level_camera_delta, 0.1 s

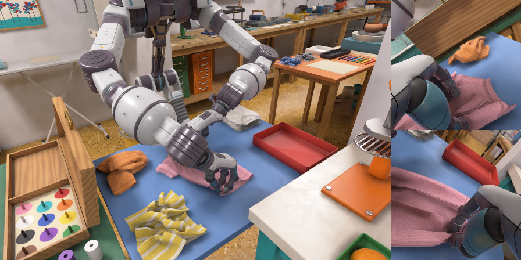R 54 565 575, 1 100 1, 86 -1 52, 0, tips 21 53 151, 33 67 154, 5 66 153. L -32 552 779, -23 96 -15, 76 27 59, 44, tips 22 -27 154, 30 -91 154, 6 -91 155. Base. Camera 585, -2 51 86, 100 5 0

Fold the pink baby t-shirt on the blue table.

R500505499500500500500t505528487i496478490m502491496 L508504506500500500502t500502500i500500500m500500500 B500500500
